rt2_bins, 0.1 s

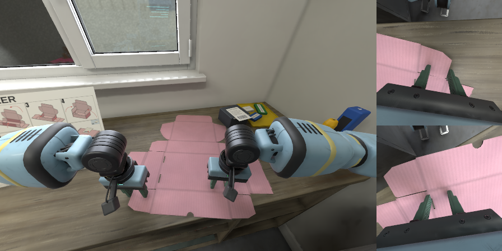R 440 -97 17, 1 7 -100, 2 100 7, 40. L 406 175 17, 0 -7 -100, 2 100 -7, 42. Base. Camera 233 5 443, 78 3 -63, 3 -100 0

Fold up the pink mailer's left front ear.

0 128 128 128 128 128 128 162 128 127 132 128 128 128 161 128 128 128
